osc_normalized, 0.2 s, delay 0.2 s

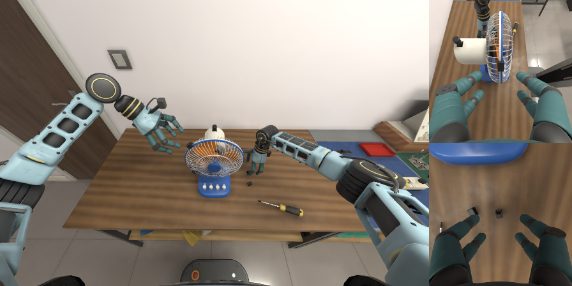R 543 -195 65, -2 7 -100, 100 -2 -2, 65, tips 19 -42 131, 19 39 132, -19 34 132, -19 -35 132. L 468 133 340, -1 -61 -79, -100 1 0, 55, tips 19 33 131, 19 -38 131, -19 -38 131, -19 38 131. Base. Head 0 47. Camera 134 1 682, 68 0 -73, 0 -100 0

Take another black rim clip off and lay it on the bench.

[0.019, 0.066, 0.209, 0.199, 0.259, -0.529, -0.93, 0.000, 0.000, 0.000, 0.000, 0.000, 0.000, 0.000, 0.000, 0.000, 0.000, 0.000, 0.000, 0.000, -0.002, 0.000, 0.000, 0.000, 0.000, 0.40, 0.000, -0.022, 0.001, 0.000, -0.002, 0.000, 0.000, -0.002, 0.000, 0.000, 0.005, 0.000, 0.000, 0.000, 0.000, 0.000, 0.000]
